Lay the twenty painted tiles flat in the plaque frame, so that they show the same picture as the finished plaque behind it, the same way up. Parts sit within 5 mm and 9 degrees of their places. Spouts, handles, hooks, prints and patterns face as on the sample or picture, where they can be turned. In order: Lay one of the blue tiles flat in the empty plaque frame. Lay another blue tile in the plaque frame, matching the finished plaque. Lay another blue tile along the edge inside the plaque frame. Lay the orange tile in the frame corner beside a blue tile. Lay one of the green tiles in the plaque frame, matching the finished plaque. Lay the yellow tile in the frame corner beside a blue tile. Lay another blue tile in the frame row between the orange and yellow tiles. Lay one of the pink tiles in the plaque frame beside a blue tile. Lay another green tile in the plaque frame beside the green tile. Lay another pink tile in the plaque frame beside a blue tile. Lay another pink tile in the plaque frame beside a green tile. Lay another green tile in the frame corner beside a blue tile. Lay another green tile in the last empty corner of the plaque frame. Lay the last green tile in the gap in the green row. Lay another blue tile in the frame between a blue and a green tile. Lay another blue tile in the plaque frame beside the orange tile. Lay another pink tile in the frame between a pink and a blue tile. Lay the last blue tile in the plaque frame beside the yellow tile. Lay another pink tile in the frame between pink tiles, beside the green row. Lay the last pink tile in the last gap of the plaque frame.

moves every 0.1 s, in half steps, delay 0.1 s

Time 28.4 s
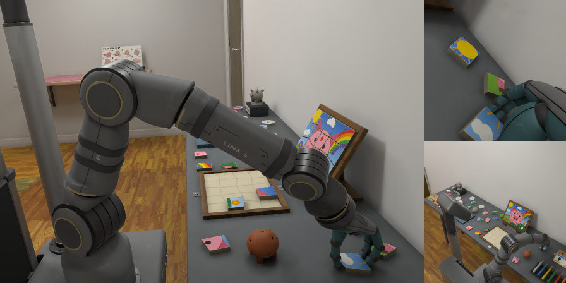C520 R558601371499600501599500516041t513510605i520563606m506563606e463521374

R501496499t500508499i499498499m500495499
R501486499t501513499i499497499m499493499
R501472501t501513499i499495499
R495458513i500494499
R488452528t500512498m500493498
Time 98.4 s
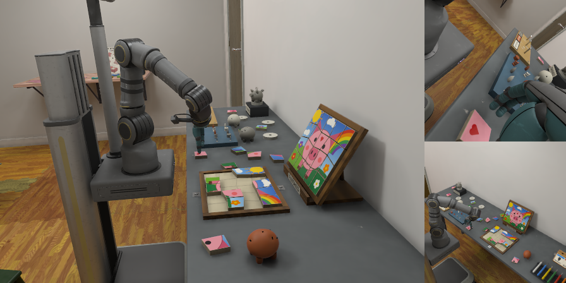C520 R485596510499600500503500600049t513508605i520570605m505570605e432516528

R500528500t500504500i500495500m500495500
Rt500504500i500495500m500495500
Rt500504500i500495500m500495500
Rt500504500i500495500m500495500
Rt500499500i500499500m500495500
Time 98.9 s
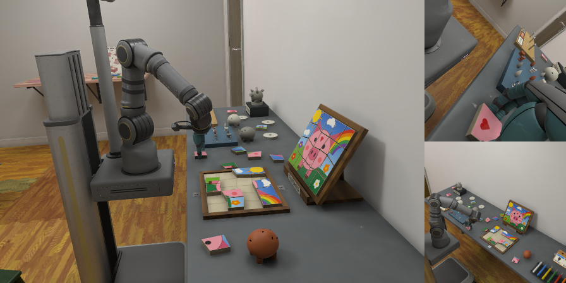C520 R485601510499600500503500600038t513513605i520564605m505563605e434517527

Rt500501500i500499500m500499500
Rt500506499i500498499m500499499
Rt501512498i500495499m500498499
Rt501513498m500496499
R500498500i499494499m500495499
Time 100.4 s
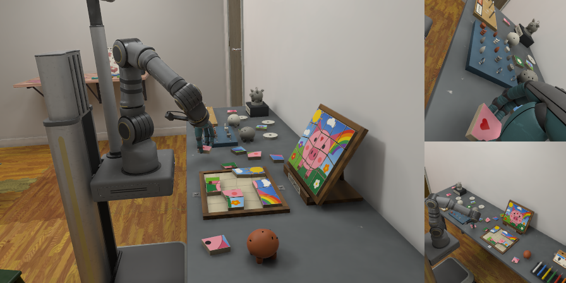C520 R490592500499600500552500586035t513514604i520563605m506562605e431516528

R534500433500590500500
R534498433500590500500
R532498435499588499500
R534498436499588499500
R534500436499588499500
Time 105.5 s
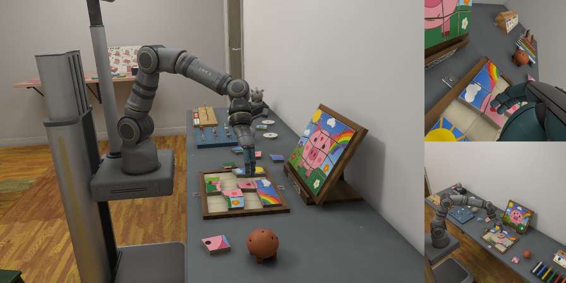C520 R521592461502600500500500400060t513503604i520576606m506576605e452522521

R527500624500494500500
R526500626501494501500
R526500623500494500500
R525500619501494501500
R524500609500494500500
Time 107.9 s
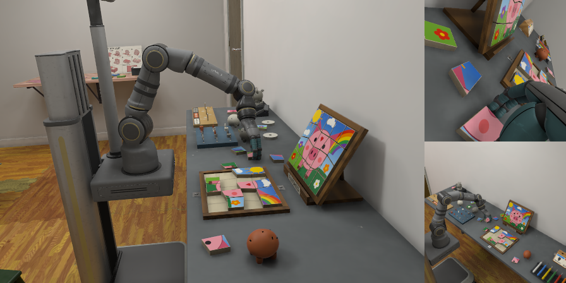C520 R530601503501600500507500400046t513510605i520569606m506568605e453521530

Rt500504500i500495500m500495500
Rt500499500i500495500m500499500
Rt500501500i500499500m500499500
Rt500506499i499498499m500498499
Rt501512499i499497500m499495499
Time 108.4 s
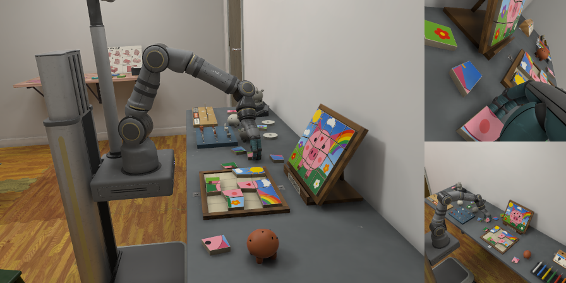C520 R530601502501600500507500400042t513510605i520565606m506565606e453522530

Rt501512498i499496499
R500498500t501512499i500494500m500494499
R500488500i500493499m500493498
R499474499t500511499
R496458490
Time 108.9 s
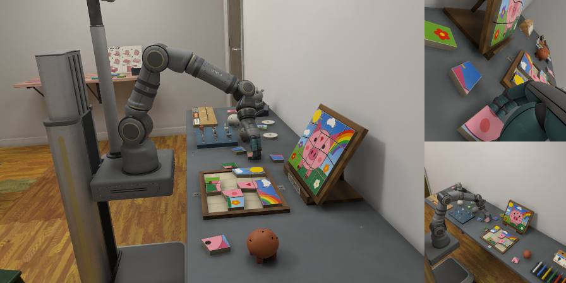C520 R530600503501600500507500400040t513512605i520565605m505564605e453521530

R490452477
R477462448500498500500
R462478421
R451492396500496500500
R444498386500496500500
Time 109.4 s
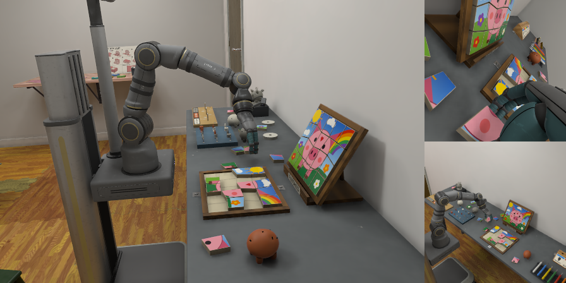C520 R525593493501600500508500400040t512512605i520565605m505564605e448519529

R441498380500494500500
R440498379
R441498377500494500500
R444500383
R452502400500496500500
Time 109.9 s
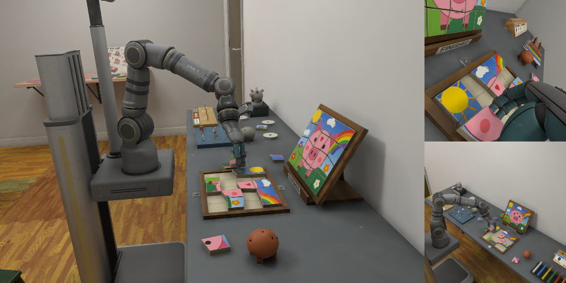C520 R513592468501600501512501401040t512512605i520565605m505564605e441518527

R462504423
R478510452
R488516475
R498516491
hold
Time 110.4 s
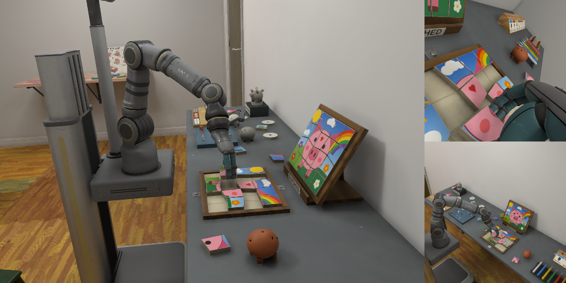C520 R506594455501600501513501401040t512512605i520565605m505564605e441518524

hold
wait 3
R501500501500496500500
R501504501
R500510500500496500500
R500514500
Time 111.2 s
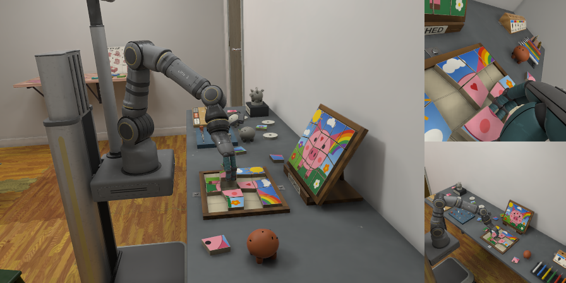C520 R506595455501600501515501401040t512512605i520565605m505564605e441518524

R500518500
R500518500
R501514499
hold
hold
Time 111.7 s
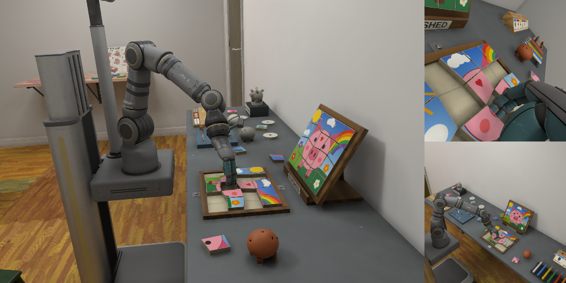C520 R506599455501600501516501401040t512512605i520565605m505564605e442518523

hold
R501500501t501509499i499496500m500496500
Rt500503500i500499500m500499500
Rt500499500i500501500m500501500
R500498500t500498500i500501500
R500494500t500498500i500502500m500502500
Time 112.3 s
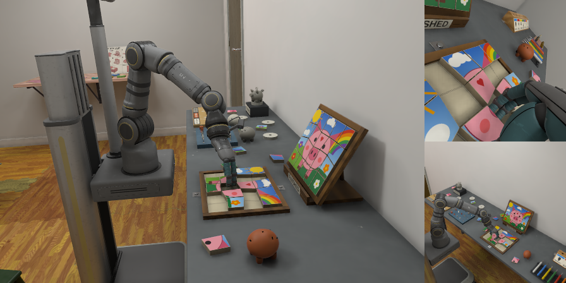C520 R506599455501600501516501401041t512511605i520566606m505565606e442519523

R500490500t500498500i500502500m500502500
R501482499t500495500i500506500m500506500
R501470501t500492500i500509500m500510500
R504448516t500494500
R507428537
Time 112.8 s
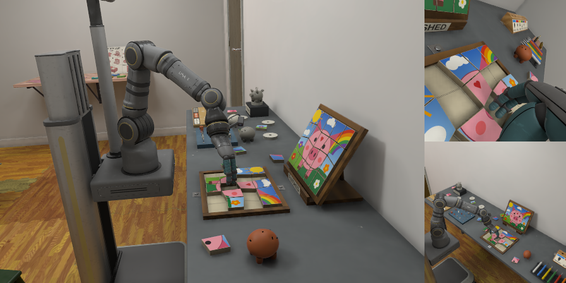C520 R506596455501600501515501401053t512506605i520572606m506571605e441518524

R514422569500498500500
R519430594
R522454616500496500500
R523474626
R526492628
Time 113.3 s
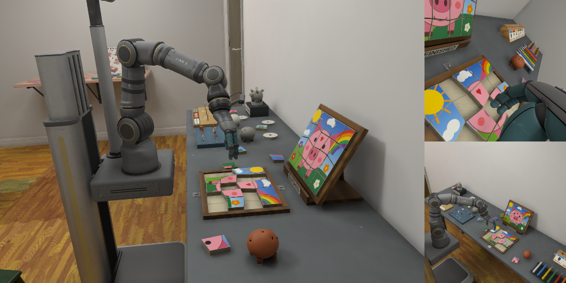C520 R509582470501600501516500401061t512502605i520576606m506576605e433516529

R526498628500498500500
R526500628
R524500630501496501500
R526500628501496501500
R524500627501496501500
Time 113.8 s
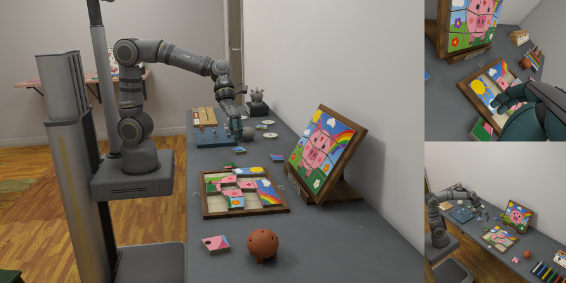C520 R514581497502600500518500402061t512502605i520576606m506576605e430516533

R524500627
R523500628
R526500628500496500500
R526500628
R526500628501496499500
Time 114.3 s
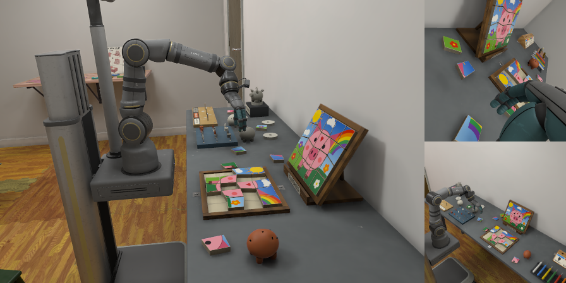C520 R520581525501600500520500402061t512502605i520576606m506576605e436517534

R524502630503496500500
R523508628
R524516627
R525536621500498500500
R522552613500496500500e576540536
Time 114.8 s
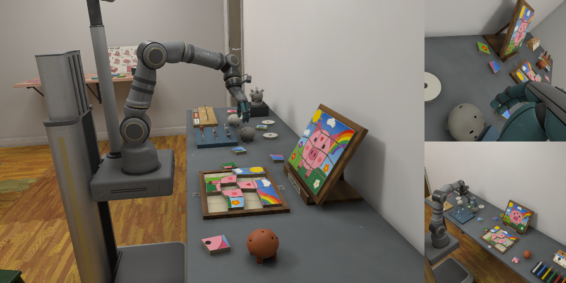C520 R525582552501600500523500403061t512502605i520576606m506576605e449520539

R516556588
R512546560
R507526531
R504512513
hold
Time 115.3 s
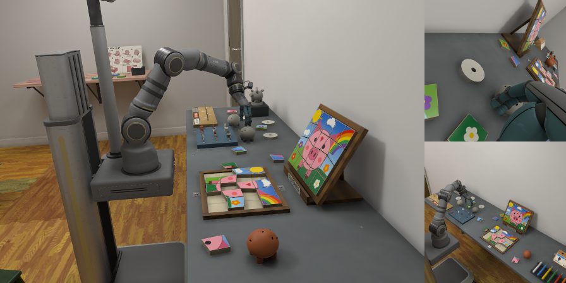C520 R528592570501600500524500403061t512502605i520576606m506576605e461527545

hold
hold
R500518497t500504500i500496500m500495500
R499536496
R499546496i500496500m500495500
R500542497t500504500i500496500m500495500
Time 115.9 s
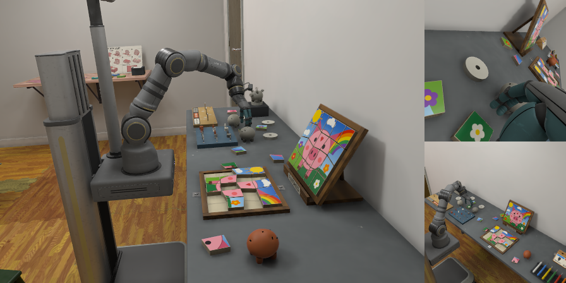C520 R529595571501600500524500403056t512505605i520573606m505573605e462528545

R501526499t500504500i500496500m500495500
Ri500496500m500495500
Rt500504500i500495500m500495500
R500500497t500504500i500495500m500495500
Rt500504500i500495500m500495500
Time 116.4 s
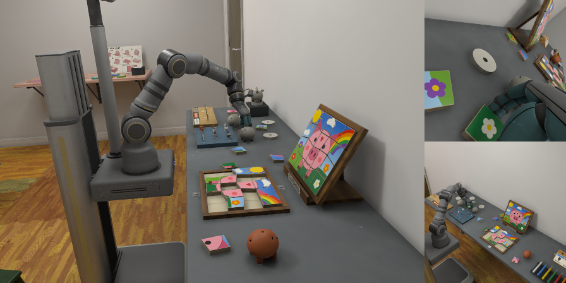C520 R529600571501600500524500403045t513509605i520568606m505566605e463529546

Rt500499500i500494500m500500499
Rt500502500i500499500m500499500
Rt500507499i499498499m500497499
Rt501513499i499497499m500494499
R500498500i499495499
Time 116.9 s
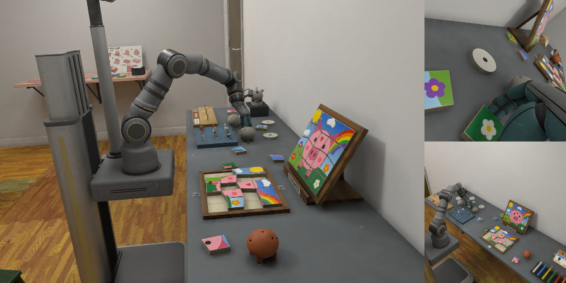C520 R529600570501600500524500403041t512510605i520564605m505564605e463529546

R500486500t501512498i500494499m500493498
R500470497
R498440486
R494418470
R488410437500502500500
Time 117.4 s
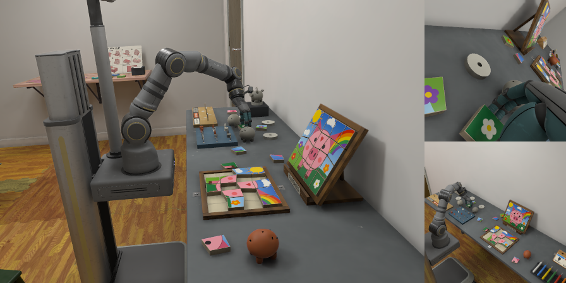C520 R528595569501600500524500403040t513511604i520564605m506563605e462528545

R483418407
R478444382500504500500
R474470369500504500500
R473490364500506500500
R473496362
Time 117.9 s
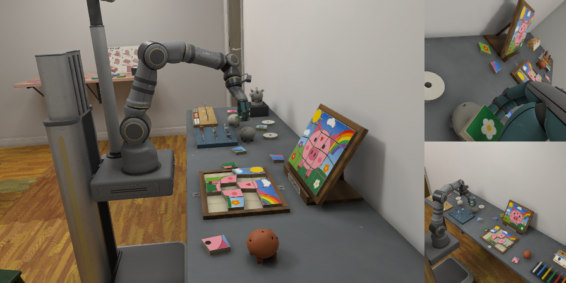C520 R524581548502600501522500403040t513511604i520564605m506563605e448520538

R473498362500504500500
R473500362499504501500
R475500363499506501500
R475500363
R475498363500504500500
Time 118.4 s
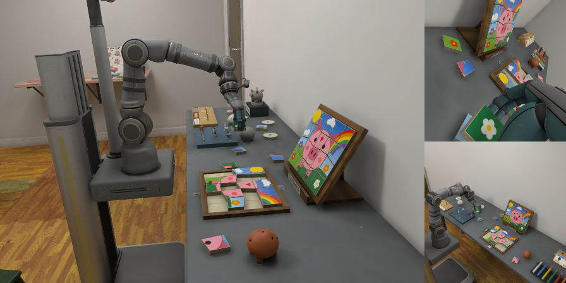C520 R518581519501600501519500402040t513511604i520564605m506563605e435517534

R473498362500504500500
R473500362500504500500
R473500362500506500500
R475500363
R475498363499504499500
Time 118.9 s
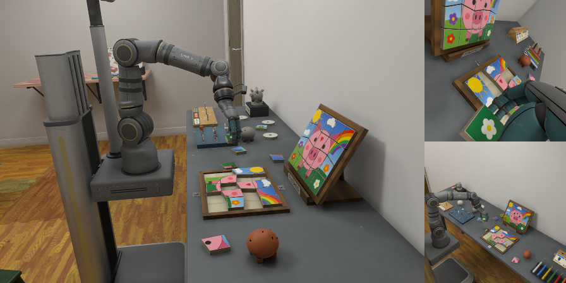C520 R512581490501600501516501401040t513511604i520564605m506563605e430516532

R475500363497504500500
R473500364
R475500363499504501500
R475498363500504500500
R473500362500506500500
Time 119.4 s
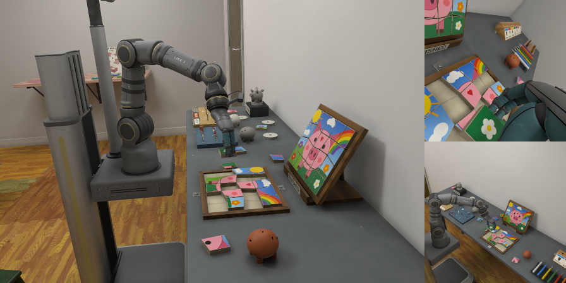C520 R506581461501600501513501401040t513511604i520564605m506563605e434517528

R473500364
R473510364499504499500
R474520369499504499500
R478546384e541528435
R484566409499504501500e534528439
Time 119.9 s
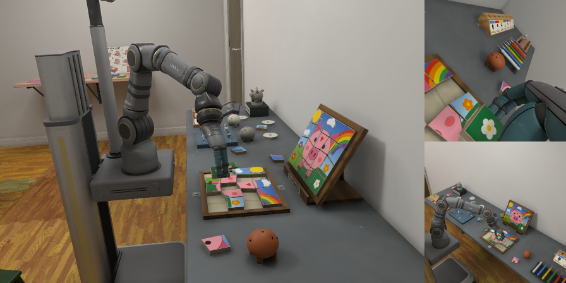C520 R500583432501600501510501400040t513511604i520564605m506563605e444520518

R490568444e524522456
R497554473
R499530493499500499500
hold
hold
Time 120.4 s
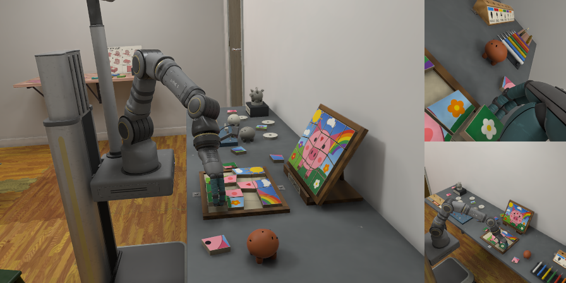C520 R498595422501600501509501400040t513511604i520564605m506563605e450524509

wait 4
R503500503
hold
hold
hold
R501500499500498500500
R501502499
